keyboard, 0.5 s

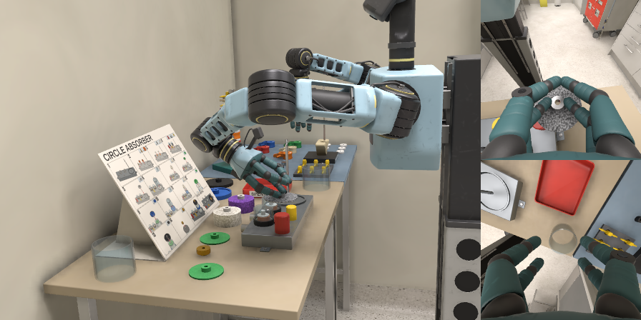R 186 284 1639, 0 100 0, -14 0 99, 54, tips 19 -35 131, 19 35 131, -19 34 131, -19 -35 131. L 78 337 1127, 77 53 -36, -42 0 -91, 0, tips 18 6 131, 19 -6 131, -19 -21 132, -19 11 132. Base. Camera 506, -1 23 97, 100 5 0

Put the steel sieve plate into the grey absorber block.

L> d15 r46 w106 q8
